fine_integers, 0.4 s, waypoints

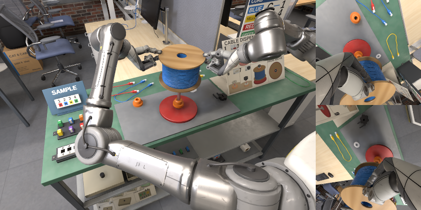R 571 41 1170, 88 47 0, 0 0 -100, 0, tips 18 46 132, 18 62 134, 7 49 68, -11 46 60. L 666 203 1171, 3 -100 0, 0 0 100, 0, tips 18 -44 133, 18 -60 136, 7 -48 68, -11 -47 61. Base. Camera 30 444 1526, 68 -24 -69, -36 -93 -3
57109,4115,116975,-14005,8446,-8386,0,1800,4610,13196,1785,6196,13426,718,4871,6754,-1090,4620,6032,66574,20266,117125,15746,226,283,0,1759,-4395,13262,1768,-5961,13575,703,-4828,6791,-1123,-4660,6051,0,0,0

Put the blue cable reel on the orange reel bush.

57058,4128,107742,-14006,8428,-8371,0,1902,6517,12290,2331,3201,11823,713,4898,6771,-1087,4565,6055,66519,20299,107838,15695,245,288,0,1860,-6699,12166,2441,-2570,11675,700,-4778,6825,-1119,-4595,6044,-1,3,1
